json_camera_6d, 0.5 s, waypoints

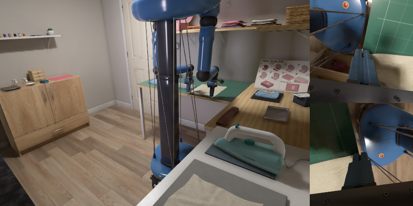R 509 -71 1644, -3 97 26, -65 18 -74, 2. L 326 -118 1793, -3 97 26, 65 -17 74, 2. Base. Camera 1380, -6 -93 -36
{"right": {"position": [0.509, -0.071, 1.644], "rotation": [0.760, 0.189, -0.622, -0.649, 0.176, -0.740], "gripper": 0.002}, "left": {"position": [0.326, -0.118, 1.793], "rotation": [-0.760, -0.191, 0.621, 0.649, -0.175, 0.740], "gripper": 0.002}, "base": [0.000, 0.000, 0.000]}

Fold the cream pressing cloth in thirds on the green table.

{"right": {"position": [0.523, -0.123, 1.647], "rotation": [0.796, 0.174, -0.580, -0.605, 0.214, -0.767], "gripper": 0.000}, "left": {"position": [0.339, -0.170, 1.794], "rotation": [-0.793, -0.179, 0.583, 0.609, -0.216, 0.763], "gripper": 0.000}, "base": [0.000, 0.000, 0.000]}
